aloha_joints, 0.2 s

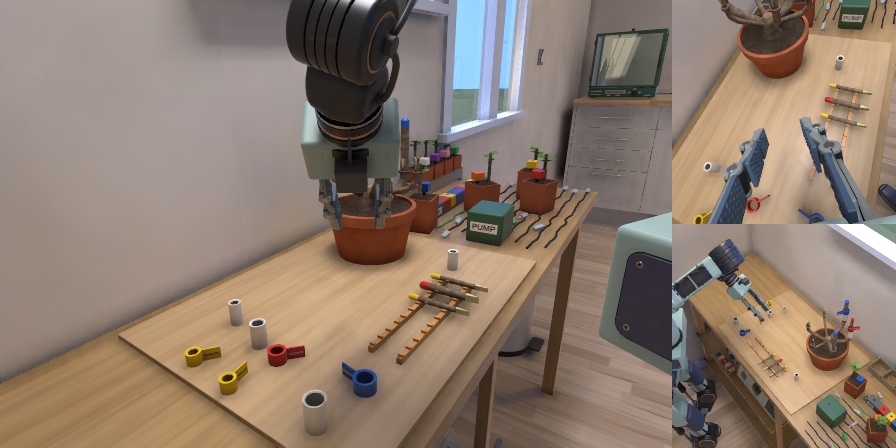R joints 6 53 63 131 81 -83 150, 433 168 199, 58 -33 -75, -49 -87 0, 45. Torso joints 424. Camera -50 416 376, 86 -38 -33, -42 -91 -4
[0.112, 0.925, 1.105, 2.292, 1.406, -1.447, 2.622, 0.33, 0.424]

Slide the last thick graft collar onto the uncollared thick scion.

[0.049, 0.978, 1.100, 2.342, 1.353, -1.422, 2.646, 0.33, 0.423]
